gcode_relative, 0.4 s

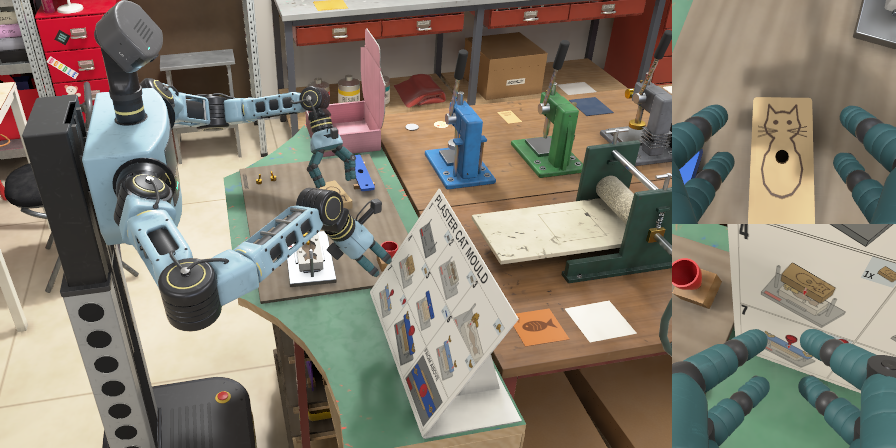R 519 -275 1008, 54 20 -82, 34 -94 0, 21, tips 19 -18 131, 19 18 131, -19 18 131, -19 -19 131. L 521 196 934, 12 -56 -82, -97 -22 1, 72, tips 19 44 131, 19 -44 131, -19 -44 131, -19 44 131. Base. Camera 237 -1409 1903, 14 81 -57, 98 -19 -2

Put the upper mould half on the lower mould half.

T1 G91 G1 X0.0 Y0.0 Z0.0 A0.0 B0.0 C0.0 S20.8
T2 G91 G1 X0.1 Y0.6 Z-8.3 A0.0 B0.0 C0.0 S72.7
